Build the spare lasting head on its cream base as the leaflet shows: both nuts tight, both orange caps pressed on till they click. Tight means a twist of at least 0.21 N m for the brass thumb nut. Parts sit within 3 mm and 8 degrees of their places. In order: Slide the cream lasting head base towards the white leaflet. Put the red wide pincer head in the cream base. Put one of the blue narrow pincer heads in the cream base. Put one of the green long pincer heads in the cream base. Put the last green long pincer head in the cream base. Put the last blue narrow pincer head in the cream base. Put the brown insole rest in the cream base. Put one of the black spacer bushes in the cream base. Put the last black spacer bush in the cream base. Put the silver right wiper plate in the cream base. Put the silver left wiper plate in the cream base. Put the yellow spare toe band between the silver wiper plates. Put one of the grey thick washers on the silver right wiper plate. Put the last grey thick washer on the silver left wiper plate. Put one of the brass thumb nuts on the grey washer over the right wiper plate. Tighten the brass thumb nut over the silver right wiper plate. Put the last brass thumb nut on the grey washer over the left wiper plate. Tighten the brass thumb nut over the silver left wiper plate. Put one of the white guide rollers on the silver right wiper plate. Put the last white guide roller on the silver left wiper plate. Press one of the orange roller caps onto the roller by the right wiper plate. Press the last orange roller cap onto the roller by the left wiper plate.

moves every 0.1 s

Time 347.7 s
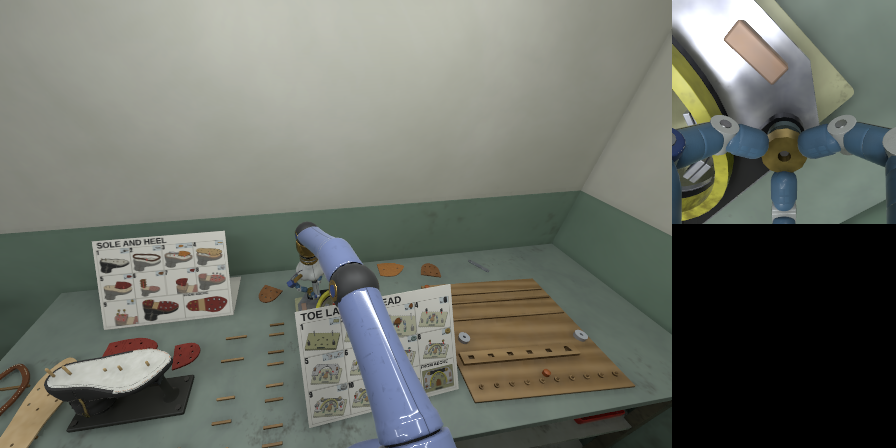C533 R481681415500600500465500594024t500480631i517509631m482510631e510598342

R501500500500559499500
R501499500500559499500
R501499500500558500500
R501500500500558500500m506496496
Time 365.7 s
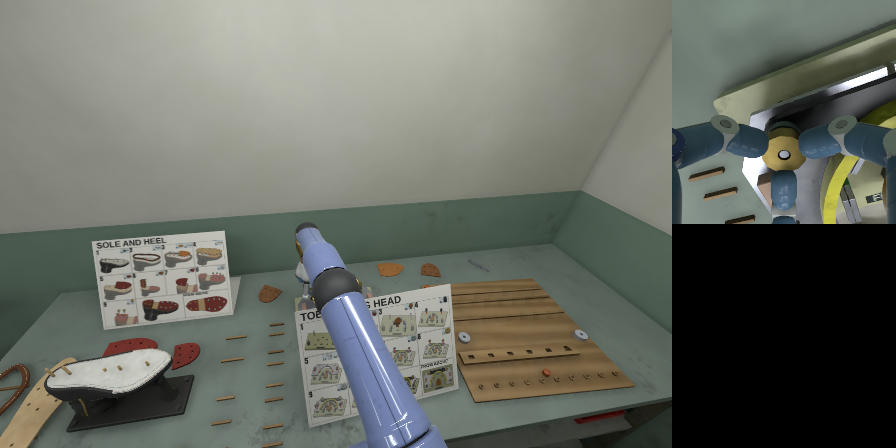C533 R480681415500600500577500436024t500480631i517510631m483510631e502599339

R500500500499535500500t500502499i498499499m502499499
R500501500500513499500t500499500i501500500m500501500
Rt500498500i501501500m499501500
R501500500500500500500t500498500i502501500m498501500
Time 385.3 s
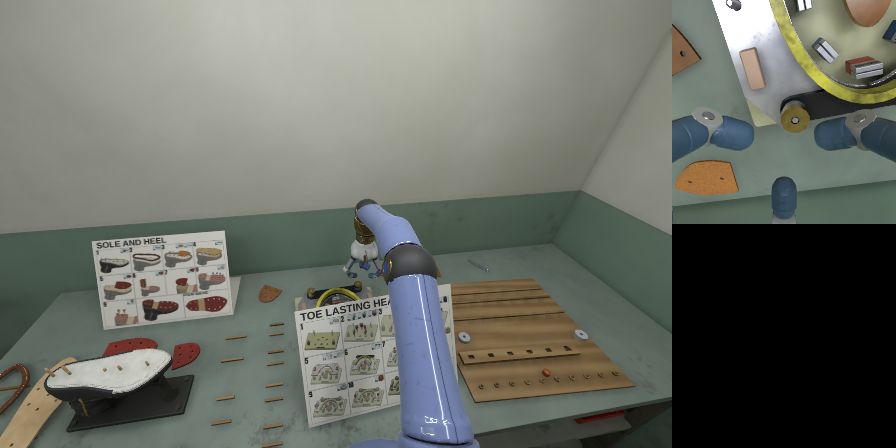C533 R528664421500600500414500551045t500470632i526515633m473515633e536586341

R556500507
R556500506500499500500
R555500505
R555500503500499499500
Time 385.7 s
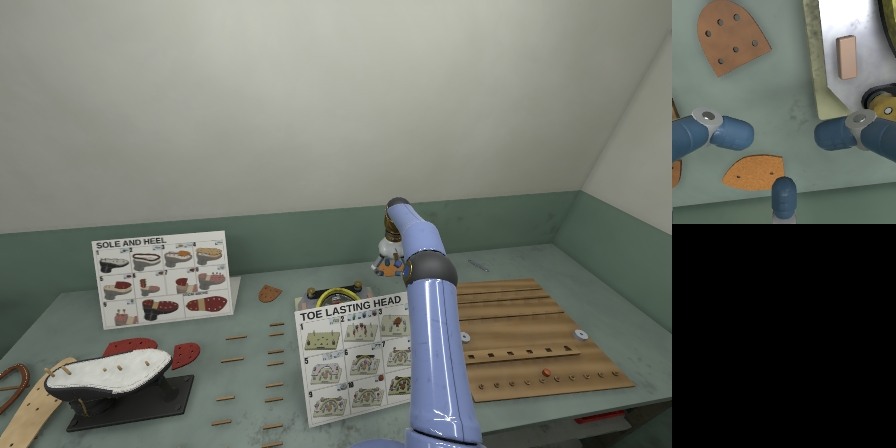C533 R548664423500600500413499550045t500470632i526515633m473515633e547591342

R556500501500499499500
R555500496500499500500
R554500490500499500500
R552500482
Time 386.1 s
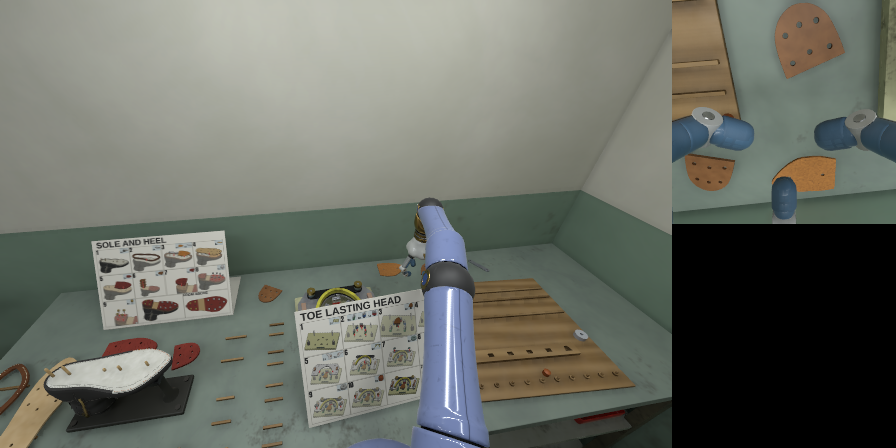C533 R574664421499600500412500548045t500470632i526515633m473515633e557597342

R549499475500499499500
R543499467
R537499460500499500500
R530500453
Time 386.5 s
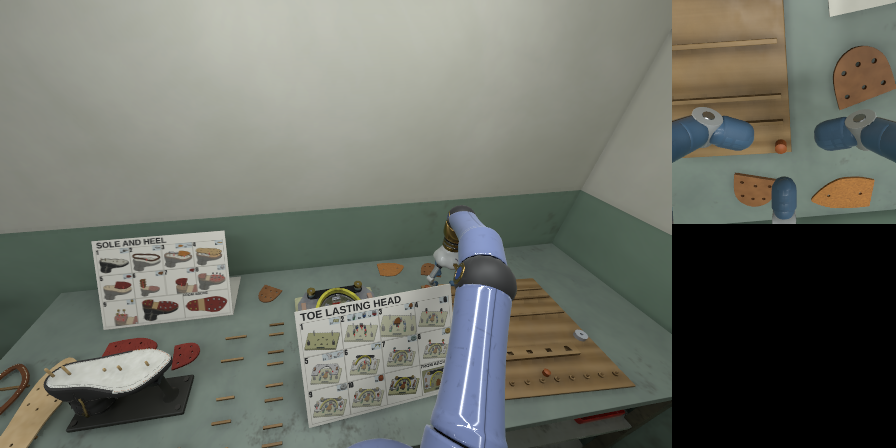C533 R591664411500600500412500547045t500470632i526515633m473515633e568584333

R525503451
R520509454
R518516458499499500500
R515523465
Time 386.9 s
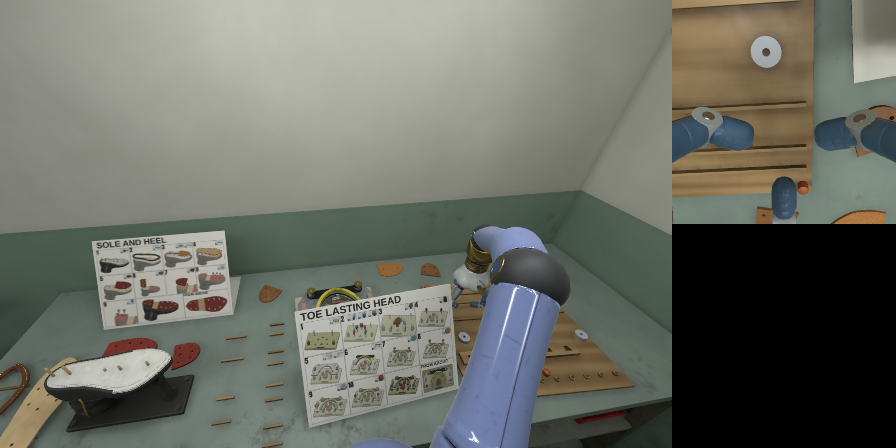C533 R602668390500600501411500547045t500470632i526515633m473515633e573572321

R512529472
R508532481
R505533488
R502529494
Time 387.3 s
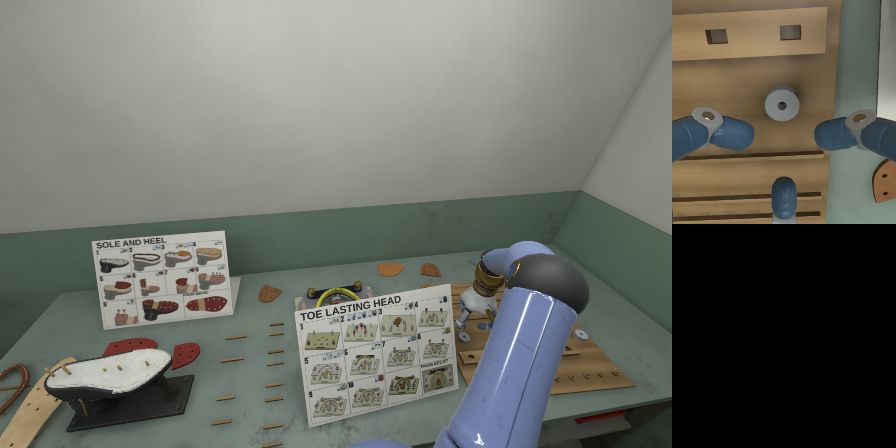C533 R606681381500600500411500546045t500470632i526515633m473515633e577573319

R500523497
R500512499
R500504500
hold
